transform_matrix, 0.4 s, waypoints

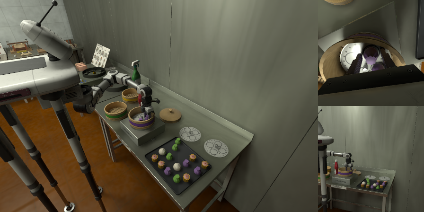R 616 -129 120, 0 0 -100, -5 -100 0, 53. Base. Camera 155 -977 872, 46 69 -56, 83 -56 -1
matrix: 0.999 -0.050 -0.002 0.616 -0.050 -0.999 0.004 -0.129 -0.002 -0.004 -1.000 0.120; gripper: 0.053
base: 0.000 0.000 0.000

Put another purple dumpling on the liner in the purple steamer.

matrix: 0.999 -0.050 -0.002 0.616 -0.050 -0.999 0.004 -0.129 -0.002 -0.004 -1.000 0.131
